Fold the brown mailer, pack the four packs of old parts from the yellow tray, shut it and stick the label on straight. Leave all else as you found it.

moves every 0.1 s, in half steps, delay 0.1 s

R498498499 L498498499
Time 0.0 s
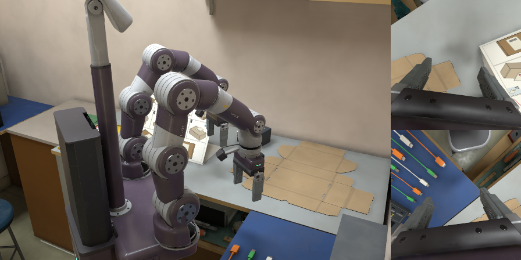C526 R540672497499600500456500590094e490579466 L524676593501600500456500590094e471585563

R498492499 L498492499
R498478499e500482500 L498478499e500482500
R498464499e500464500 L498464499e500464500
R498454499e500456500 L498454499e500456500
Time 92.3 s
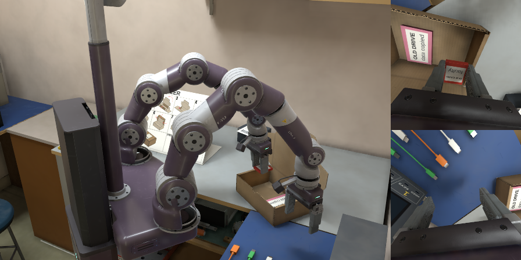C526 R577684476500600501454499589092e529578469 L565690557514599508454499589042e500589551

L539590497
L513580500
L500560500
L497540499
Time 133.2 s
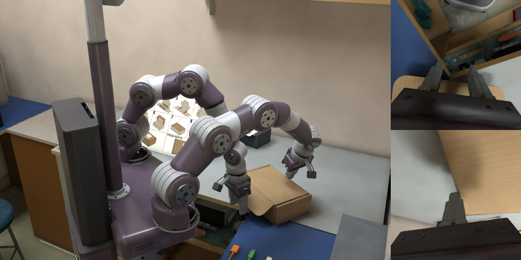C526 R588695556488590542410508458000e546607500 L540710527511599506454500589050e499594534

L518456508
L521458509501500497500
L524460510
L530464513
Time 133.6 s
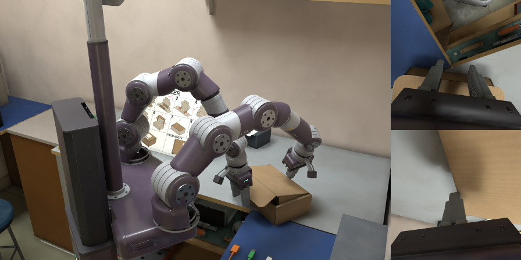C526 R588695556489590542410509458000e546607500 L543700528514599508454500589050e495588536

L535470515
L537478518
L540486519
L541494521
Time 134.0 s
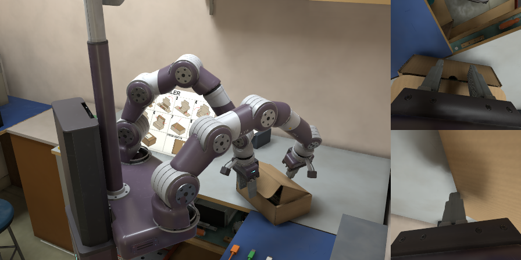C526 R588695556489590542410509458000e546607500 L550695532514599508454500589050e497588538

L540496519
L525496512
hold
hold
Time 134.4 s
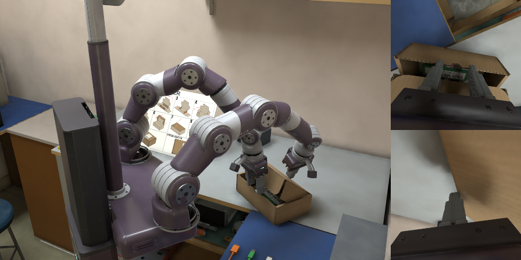C526 R588695556489590542410509458000e546607500 L556695535514599508454500589050e499589539

hold
R492488493
R488464491496498502500
R477450487497496504500
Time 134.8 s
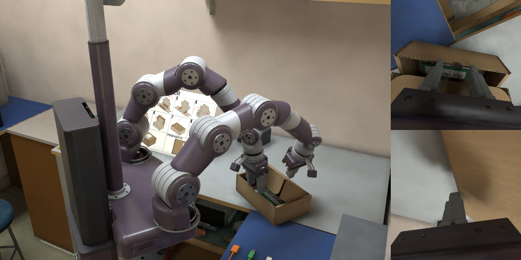C526 R587692555488590542410508457000e544604499 L557695535515599508454500589050e499589539

R465454482497496504500
R462476480497498504500
R465498482
R475510488
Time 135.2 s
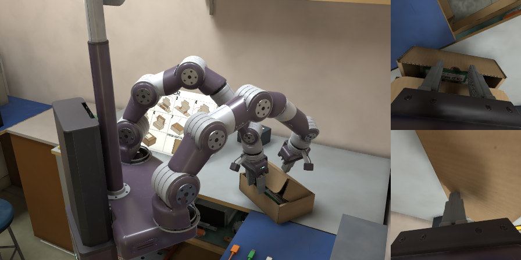C526 R582686552486590541410506456000e541598497 L556695535515599508454500589050e499589539

R479518491
R479524491497498504500
R482528492 L500494500
R485528494 L484484495
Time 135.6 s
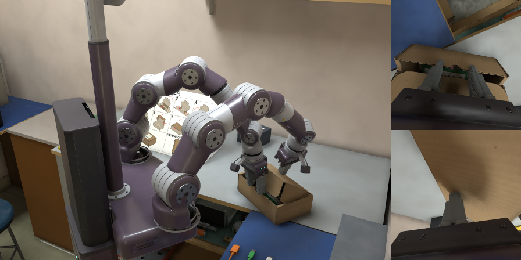C526 R579688550486590541411506455000e539597496 L556695535514599508454500589050e499589539

R488526495 L467472490
R492516498 L458468507
R495512498 L455470531500502500493
R495514498 L461472562503514501500
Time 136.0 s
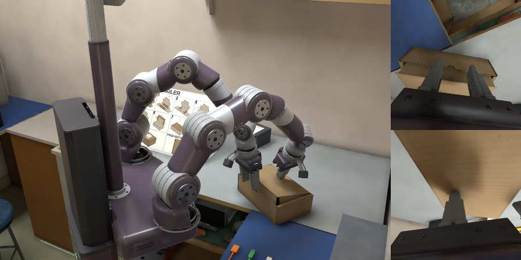C526 R577692550485590540411505455000e540598497 L548689537516598508455500589043e492583541

R495516498 L467476586507528501493
R496516500 L470478599508534502500
R497516499 L470476599508536502494
R497514499 L470476599508536502500
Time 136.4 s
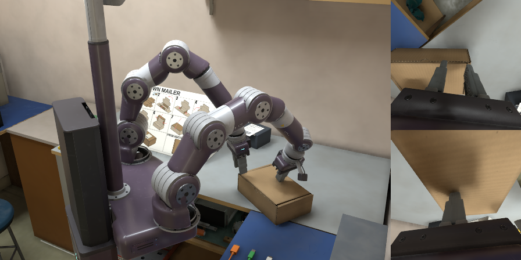C526 R577695550485590540411505455000e541600497 L542684557518598508477496597030e484577550

R497514499 L471478593510534501500
L482488560507522501500
L494496522
hold
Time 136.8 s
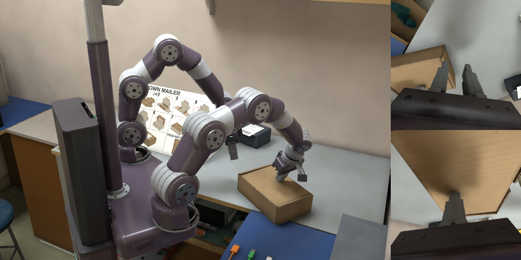C526 R577695550485590540411506455000e541600497 L539681570519598509493492599030e481575556

hold
hold
hold
L502500499
hold
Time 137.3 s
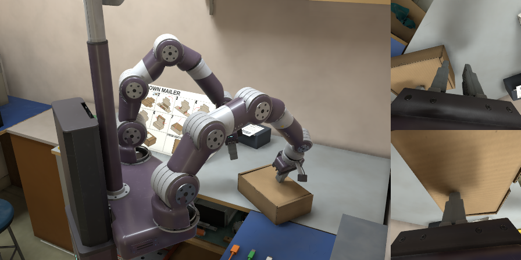C526 R577695550485590540411505455000e541600497 L539681570519598510493492599030e481575556

hold
L500498500
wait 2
L509502500498494496500
L528508501492478489500
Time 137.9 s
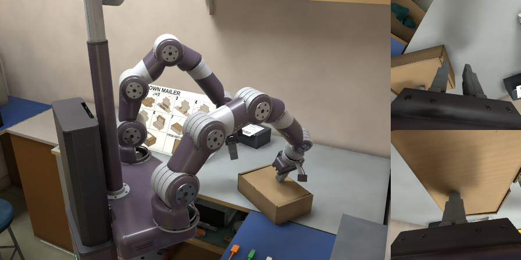C526 R577695550485590540411505455000e541600497 L539681570519598510492492599030e481575556

L555514504484458475500
L580518518479436461500
L596518539475416450500
L602514570471398438500
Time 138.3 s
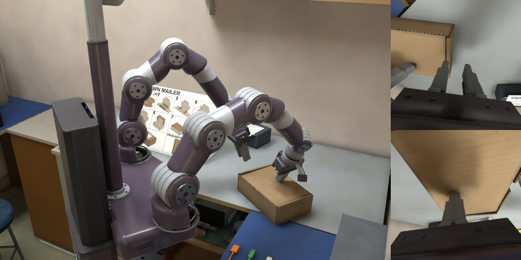C526 R577695550485590540411505455000e541600497 L553685572536593507456510589030e486579558

L592508605470384432500
Re504510503 L567502639475376429500e551542536
L530500664484376429500e547548536
L488500670491382430500e538552536
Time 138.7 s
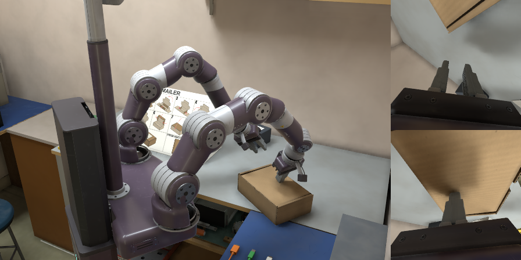C526 R577695550485590540411505455000e541600497 L571687602561568540422561514030e498590566

L450498659501392436500e532552533
L430496634509406445500e528546526
L425496600511424458500e523540522
L439496568511446471500e515530515
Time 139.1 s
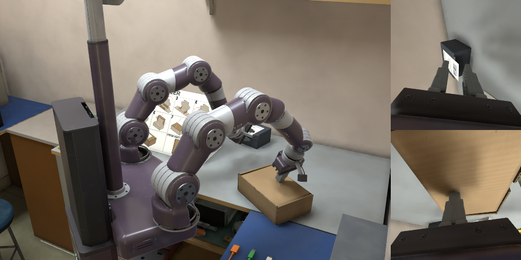C526 R577695550485590540411505455000e541600497 L558687631543546578459587472030e503599573

L462496535509470484500e511520508
L483498511505486493500e505510502
Le503506501
hold
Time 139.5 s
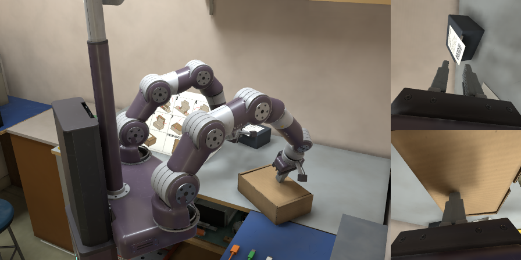C526 R577695550485590540411505455000e541601497 L553686635535540585470591470030e505602574

hold
R498490496 L505518513501500502500
R501466493498500501510 L513536527
R514456479498500501508 L516538533500498500500
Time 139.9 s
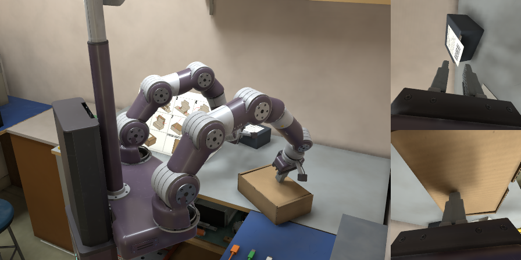C526 R577692549485591540411505455010e540599496 L555691639534540585470590470030e506606576

R519462460499500503504 L513530532
R522470449 L510518526
R525474445500498500507 L509506525
R526476447503498496500 L510500522
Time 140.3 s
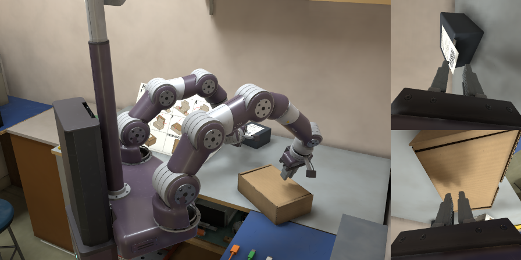C526 R582686539484590539411504455021e541595490 L558695645534540585470591470030e508612580

R526476447503500494507 L509498520500500500490
R525478445504500491500 L510492518
R524478448504500491500 L509490513
R515486469 L507492508
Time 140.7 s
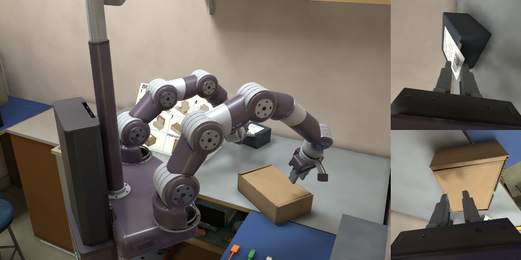C526 R588681528489590543411511455028e540592483 L561694649533540586470590470020e508613582

R503494489
hold
L497498499500500500480
hold
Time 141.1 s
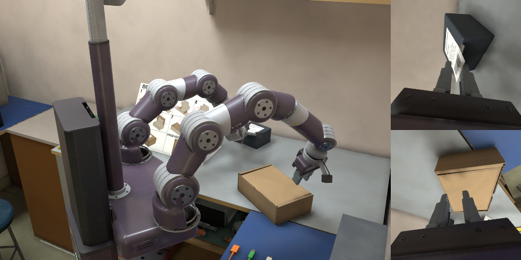C526 R589680527490590543411511455028e540592482 L561694650534540586470591470000e508613582

hold
hold
L495486496
L492470493
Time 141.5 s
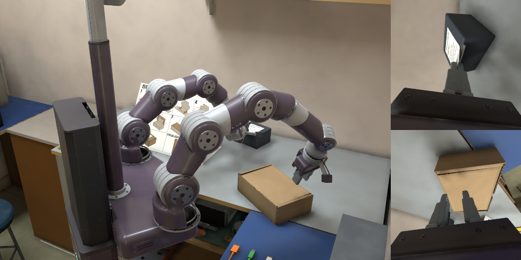C526 R589680527490590543411511455028e540592482 L561693650534540585470591470000e508612582

L490458490
L485456485
L479450478
L473444471
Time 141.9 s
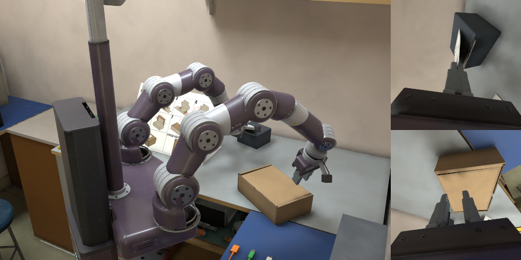C526 R589680527489590543411511455028e540592482 L558684646534540585470591470000e504603579

L473444460
L480452447500502500500
L494472426500506500500
L508490407500508500500
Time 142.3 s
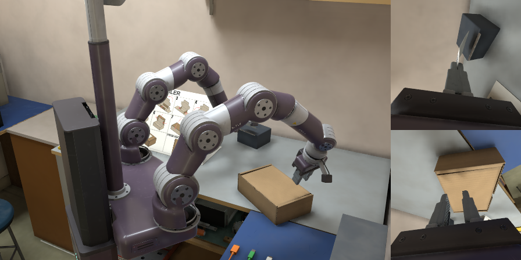C526 R589680527490590543411511455028e540592482 L554674637535540585470591470000e500594574

L517498397501508502500
L518500395501508502500
L518498395502508499500
L516500396500508500500
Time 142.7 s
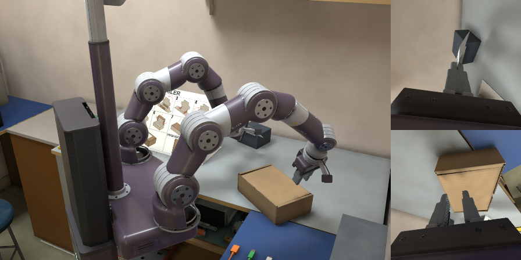C526 R589680527489590543411511455028e540592482 L558674612541539582467591473000e500591558

L516500396500510500500
L518500395500510500500
L518500395500508500500
L518500395500508500500
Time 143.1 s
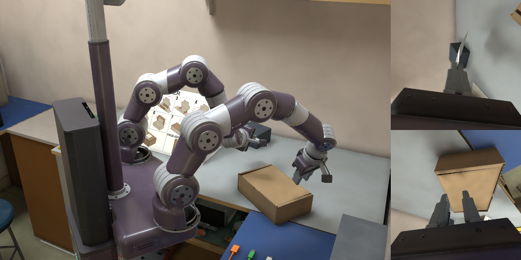C526 R589680527490590543411511455028e540592482 L561674589546539580466591475000e501591545

L518500395499510498500
L518500395499510498500
L516500396500510500500
L516500396500510500500
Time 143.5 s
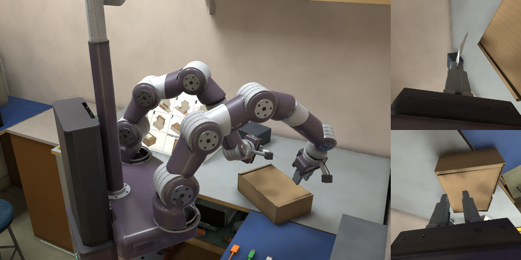C526 R589680527490590543411511455028e540592482 L565674566552539576464591478000e501593532

L518500395500510500500
L518500395498510501500
L517500393500510500500
R498498501 L516500400499510498500
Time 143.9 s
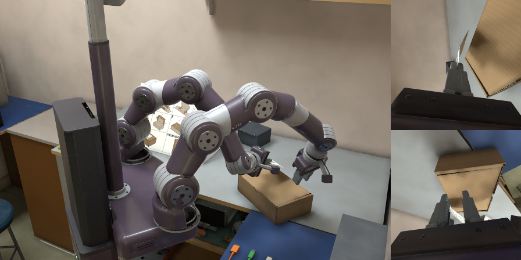C526 R589680527490590543411511455028e540592482 L568674546556539573462590480000e500595523

L509500438
hold
hold
hold
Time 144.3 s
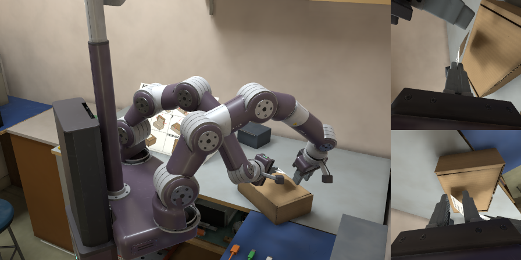C526 R589680527490590543411511455028e540592482 L570675535559539571462591481000e499598516

hold
L497498499
hold
L496496500
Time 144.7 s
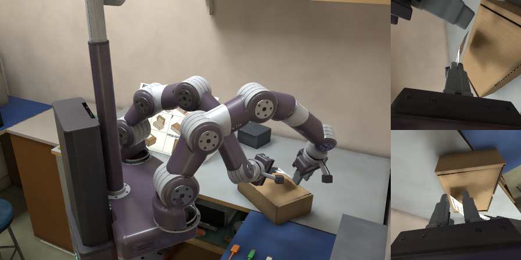C526 R589680527490590543411511455028e540592482 L570675535559539571462591481000e499598516

hold
L496498500
hold
hold
R487506518499498503500 L500520504
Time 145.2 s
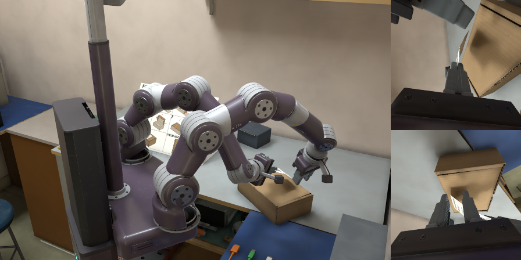C526 R589680527490590543411511455028e540592482 L569674535559539571462591481000e499597516

R475512538497498504500 L499542507
R470516546496500505500 L494548506
R470514546497500506500 L487540498
R471514543497500506500 L483534493
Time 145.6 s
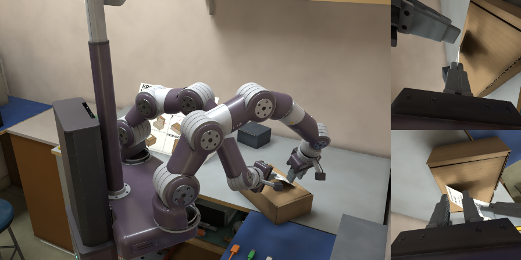C526 R585683534486590540411507454028e540593486 L569683535559539571462591481000e502602515

R471514543497500506500 L485532494
R471514543497500506500 L488530495
R473516542498498505500 L489528497
R482528526 L492518498
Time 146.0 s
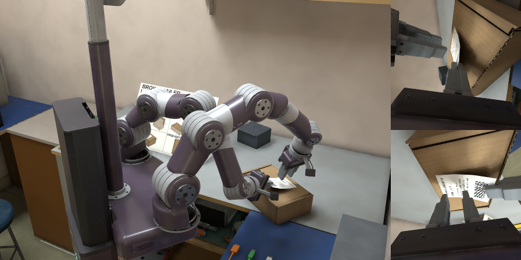C526 R579687544482591538411501454028e540596492 L566690534559539571462591481000e503608512

R491536509
R497532499500502500500 L497502499
R499524498
R497518499500500500500 L497500499
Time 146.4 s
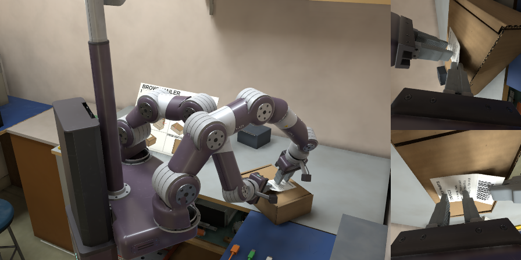C526 R578694546481591538411500454028e541600495 L566692534559539571462591481000e503610511

R498518501 L497500499500500500513
hold
hold
L498498501
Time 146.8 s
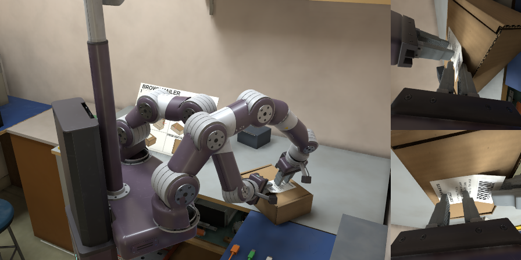C526 R578695546480590538411500454028e542602496 L566693534559540571462591481013e503610511

hold
hold
hold
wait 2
R498514501502502495500 L491494491
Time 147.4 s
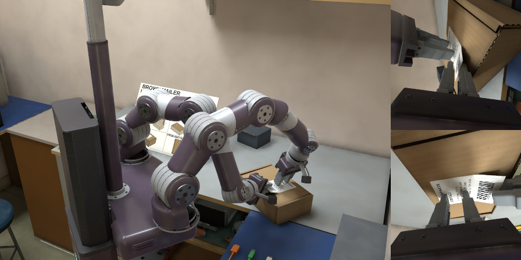C526 R578695546480590538411500454028e542602496 L566693534559539571462591481013e503610511

R498514501502504492500 L477490478
R496514500504504491500 L469486472
R496514500506504490500 L470486471
L481490481
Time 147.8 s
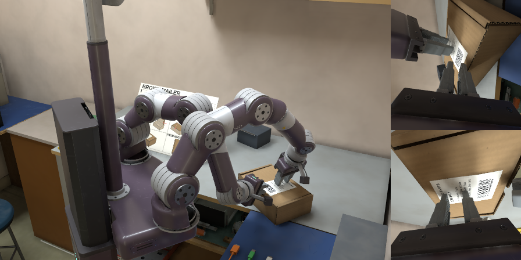C526 R578695546486590541410505456028e541600495 L560690529559539571462591481013e500608509

R496516500500502496500 L492496493
L498500501
hold
hold
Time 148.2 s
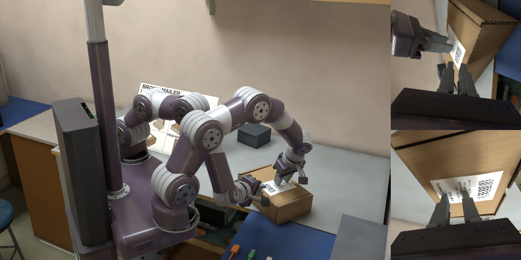C526 R578695546489590542410508457028e540599494 L559690527559539571462591481013e498607507

hold
hold
L504500503
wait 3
R493496499 L489494517500500500505
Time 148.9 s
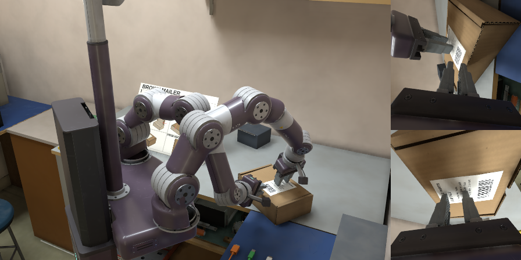C526 R578695546489590542410508457028e539599494 L559690527559540571462591481013e499607507

R487480498 L479488532500500500511
R475472491 L473486538
R460480481 L471486539500500500505
R456494478 L471486539
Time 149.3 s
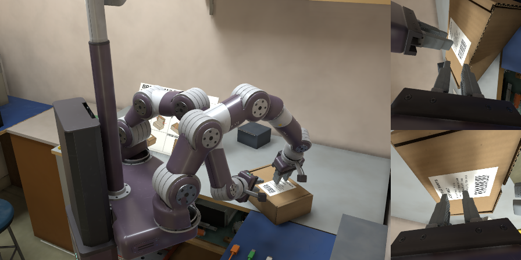C526 R575692545489590541410508457028e537595493 L556688533559540570462590481024e497604510

R460504481 L473486538500498500505
R476516490 L475488538
R491524496 L474488539500500500506
R497524499 L474488539
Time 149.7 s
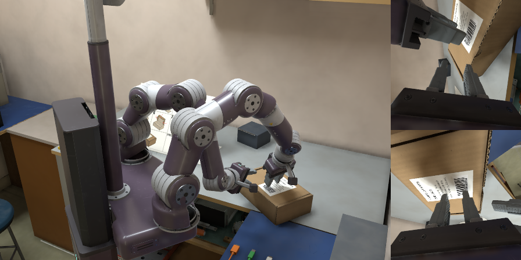C526 R568693541489590542410509458028e533592491 L551686541559540570462590481034e495599514

R498518501 L475488534
L484490520
L493496508
L499500503
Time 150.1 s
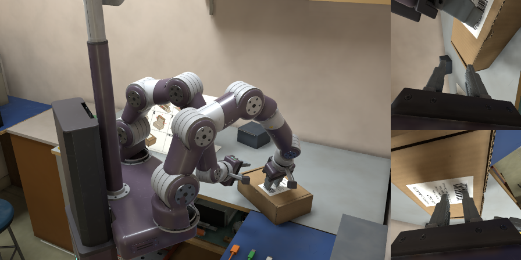C526 R568695541489590542410508458028e534594491 L546683548559540570462590481040e494595519

hold
R497506499499498503500 L499498507500498500504
R497484499497496506500 L499494539500496500500
R497460495493496513508 L497492577500492500504
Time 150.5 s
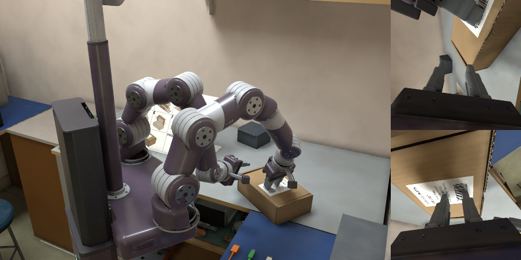C526 R568695540487590541410506457028e534594492 L546683549558540571462590480044e494595521

R500458491490506510500 L494488594500490500500
R501474486486520508508 L491488596500490500504
R501484481485528506500 L490488594500490500500
R501490477485530506508 L492488593502490499504
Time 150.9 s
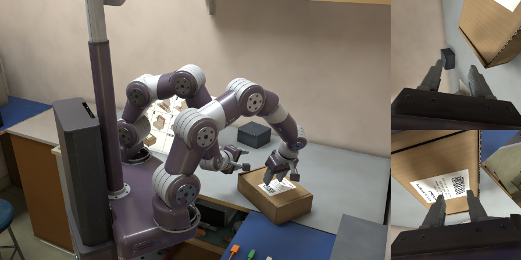C526 R568689539483592536408497462044e534591491 L546681567554540574463590478052e496592530

R501494477487530505500 L495488594502492499500
R501494477487532505508 L495488594500492500504
R502492478485530506500 L493488595500490500500
R496494477485532506510 L493488588502490499500
